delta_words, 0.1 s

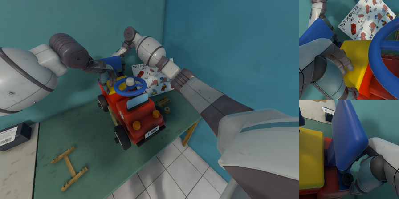R -219 334 691, 1 100 -7, -99 0 -13, 3, tips 2 41 153, 42 74 155, 9 55 88. L -220 316 465, 1 100 2, -14 3 -99, 43, tips 21 -26 153, 34 -90 155, 9 -90 155. Base. Head -36 41. Camera 1415, 0 66 75, 100 0 0

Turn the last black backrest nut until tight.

R left 1 down 1 away 2 tipaway 0 close 3t511511500i493488497m500500500 L left 1 down 11 tipnear 2 open 1t500500500i500499501m500499501 B500500500
